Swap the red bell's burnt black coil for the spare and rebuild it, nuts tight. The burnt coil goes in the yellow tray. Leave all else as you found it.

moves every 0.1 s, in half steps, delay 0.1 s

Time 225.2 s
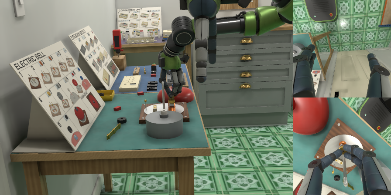C517 R516590551500600499556500417002t500492642i512511646m488511646e611519533 L525534410500600500478500402126t500575645i512426647m488426647e605519423

R503502500501568499500
Rt500518490i500484492m500482492
R501502499500512500500
Rt500520489i500482491m500481491
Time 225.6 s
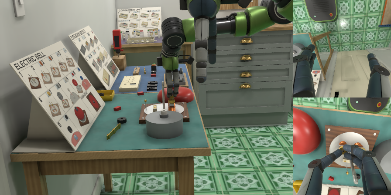C517 R517590551500600500513500401002t500492642i512511645m488511646e604519533 L525535410500600500478500402126t500575645i512426647m488426647e605519423

hold
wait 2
Rt500511494i500490495m500489495
Rt500496500i500503499m500502499
Rt500486503i500511501m500511501
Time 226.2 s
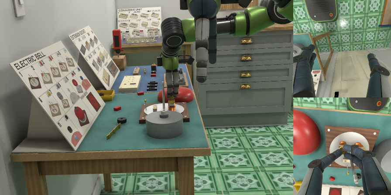C517 R517590551500600501512501401002t500491642i512511645m488511646e604519533 L525534410500600500478500402126t500575645i512426647m488426647e605519423

Rt500484503i500513501m500513501
Rt500482504i500513502
Rt500490502i500505501m500505501
Rt500498501
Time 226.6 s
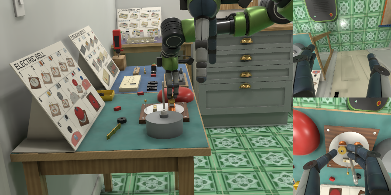C517 R517590551500600500511500401027t500477645i512522646m488522646e604519533 L525535409500600500478500402126t500575645i512426647m488426647e605519423

R503500500500492500500t500502500
R503500500500456500500t500503500i500499500m500499500
R503500500500418500500
R501500501500388500500
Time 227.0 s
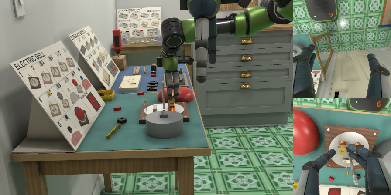C517 R517590551500600500517500401031t500475646i512523647m488523647e605519533 L525534410500600500478500402126t500575645i512426647m488426647e605519423

R501498501500376500500
R500498500500376503500
R499496501500382503500
R499496501501414504500
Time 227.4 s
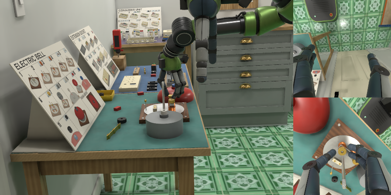C517 R517590551502600500566499425029t500476646i512523647m488523647e614519533 L525534410500600500478500402126t500575645i512426647m488426647e605519423

hold
hold
hold
hold
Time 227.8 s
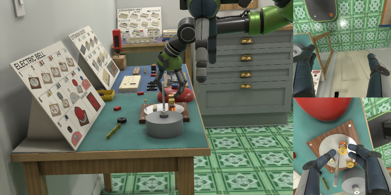C517 R516590551500600501593500463029t500476646i512523647m488523647e617519533 L525534410500600500478500402126t500575645i512426647m488426647e605519423

hold
Rt500506500i500495500m500495500
hold
Rt500506500i500495500m500495500
Rt500506500i500495500m500495500
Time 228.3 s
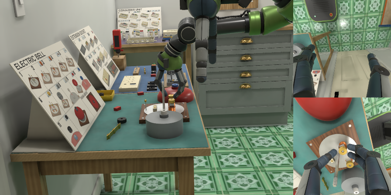C517 R516590551500600500593500463023t500480646i512520647m488520647e617519533 L525534410500600500478500402126t500575645i512426647m488426647e605519423

Rt500506500i500495500m500495500
Rt500506500i500495500m500495500
Rt500500499i500495500m500499500
Rt500506497i500497498m500495498
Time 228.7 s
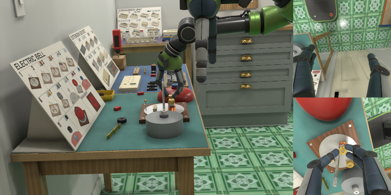C517 R516590551500600500593500463014t500485647i512515647m488516647e617519533 L525534410500600500478500402126t500575645i512426647m488426647e605519423

Rt500517492i500488495m500487495
Rt500527486i500481491m500479491
R503500500500516500500t500529483i500479490m500477489
R504504499499552499500t500522488i500481491m500480491
R504504499499588499500t500521488m500480490
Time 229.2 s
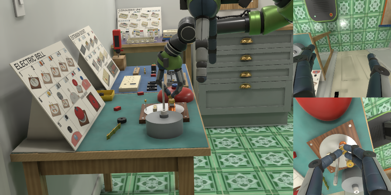C517 R516590551499600500592501461003t500492643i512512646m488513646e617519533 L525534410500600500478500402126t500575645i512426647m488426647e605519423

R506504500499614499500i500481491
R506504500500626500500t500522487
R504504499500632500500
R504504499500618500500
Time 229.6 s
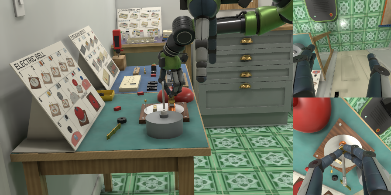C517 R516590551500600499561499421002t500492643i512511646m488512646e612519533 L525534410500600500478500402126t500575645i512426647m488426647e605519423

R503504497500582500500
R502504496500544500500
hold
R499506496
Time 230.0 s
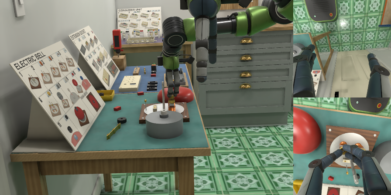C517 R517589552500600500514500401002t500492642i512510646m488514646e605519533 L525534410500600500478500402126t500575645i512426647m488426647e605519423

hold
Rm500478490
Rt500516492i500488493m500483493
Rt500500499i500500498m500495498
Rt500487502i500511500m500506500
Rt500484503i500514501m500509501
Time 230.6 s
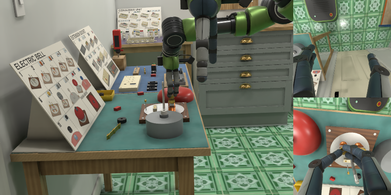C517 R517589552500600500512500401002t500492642i512509646m488514646e604519533 L525534410500600500478500402126t500575645i512426647m488426647e605519423

R499504499t500482504i500515502m500511501
Rt500483504i500507501m500506501
Rt500493501
Rt500501500
